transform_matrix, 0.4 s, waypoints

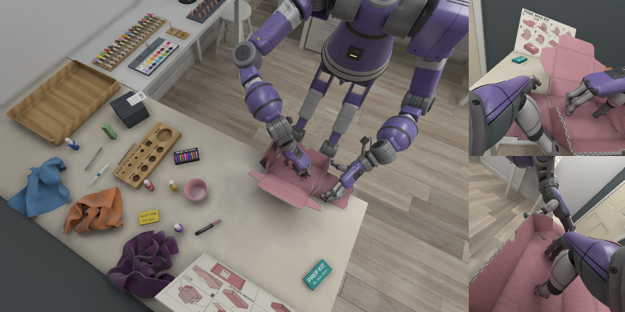R 469 -2 797, 5 0 -100, 10 100 0, 64, tips 15 8 124, 24 91 125, 6 82 124, -10 40 63. L 453 105 803, 15 -75 -64, -98 -18 -2, 96, tips 15 37 106, 22 -130 107, 4 -130 108, -13 -131 104. Base. Camera 958 24 1700, -41 -26 -88, -51 86 -2
right matrix: -0.994 0.098 0.055 0.469 0.098 0.995 -0.001 -0.002 -0.055 0.004 -0.998 0.797; gripper: 0.064; thumb: 0.015 0.008 0.124; index: 0.024 0.091 0.125; middle: 0.006 0.082 0.124; ring: -0.010 0.040 0.063
left matrix: 0.103 -0.983 0.151 0.453 -0.636 -0.181 -0.750 0.105 0.765 -0.019 -0.644 0.803; gripper: 0.096; thumb: 0.015 0.037 0.106; index: 0.022 -0.130 0.107; middle: 0.004 -0.130 0.108; ring: -0.013 -0.131 0.104
base: 0.000 0.000 0.000

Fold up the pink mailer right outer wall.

right matrix: -0.994 0.097 0.052 0.468 0.097 0.995 -0.006 -0.004 -0.053 -0.001 -0.999 0.787; thumb: 0.015 0.009 0.124; index: 0.023 0.087 0.126; middle: 0.006 0.088 0.125; ring: -0.010 0.040 0.060
left matrix: 0.077 -0.990 0.122 0.483 -0.640 -0.143 -0.755 0.092 0.765 -0.020 -0.644 0.798; index: 0.021 -0.130 0.107; ring: -0.013 -0.131 0.105
